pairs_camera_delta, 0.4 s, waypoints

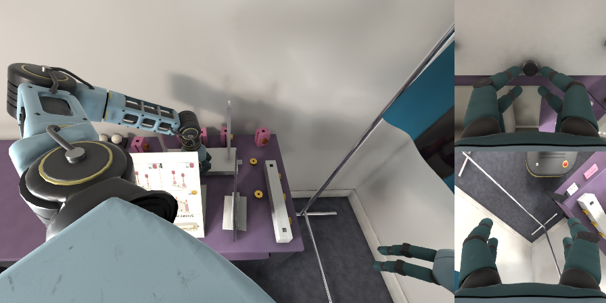R 351 244 354, 0 62 79, -72 -54 43, 112, tips 19 -66 131, 19 66 131, -19 66 131, -19 -66 131. L -113 62 737, 1 62 79, 100 -2 1, 29, tips 19 23 131, 19 -23 131, -19 -21 130, -19 21 130. Base. Head 44 52. Camera 1415, 0 -62 -79

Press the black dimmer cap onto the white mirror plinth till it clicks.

R: position x=+0 y=+0 z=+0 | L: position x=+0 y=-8 z=-10 rotation rx=+0.0 ry=+0.0 rz=+0.0 grip=+1 thumb thumb_x=+0 thumb_y=-1 thumb_z=+0 index index_x=+0 index_y=+1 index_z=+0 middle middle_x=+0 middle_y=-2 middle_z=+1 ring ring_x=+0 ring_y=+2 ring_z=+1 | head pan=-0.2 tilt=+0.0
